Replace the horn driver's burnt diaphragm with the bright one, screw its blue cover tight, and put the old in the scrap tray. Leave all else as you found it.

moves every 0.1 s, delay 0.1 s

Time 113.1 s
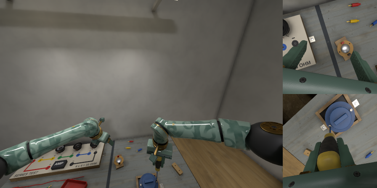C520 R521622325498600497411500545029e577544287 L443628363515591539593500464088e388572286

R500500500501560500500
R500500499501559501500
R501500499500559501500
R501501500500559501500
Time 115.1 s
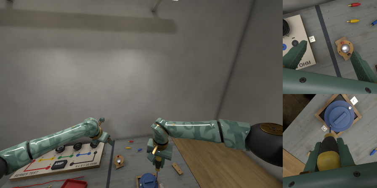C520 R520622325500600497401500514029e576543288 L443628363515591539593500464088e388572286

R500503501501445500500
R500503500501445500500
R500503500501446500500
R499503500501459500500
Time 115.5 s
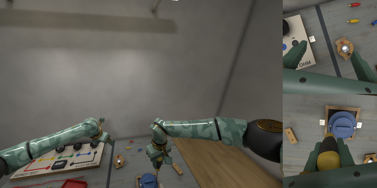C520 R520622325502600498422500438029e574540288 L443628363515591539593500464088e388572286

R499503501500473500500
R500503501500480501500
R500503500501481501500
R500503500501481501500
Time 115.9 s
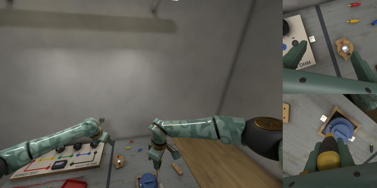C520 R520622325502600498452500412029e574539288 L443628363515591539593500464088e388572286

R500503500501481501500
R499503500500481501500
R499503500500481500500
R499503500501481501500
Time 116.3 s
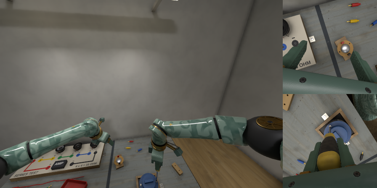C520 R520622325503600499475500403029e574539288 L443628363515591539593500464088e388572286

R500503500501481501500
R500503500500481501500
R500503501500481501500
R500503500500481500500
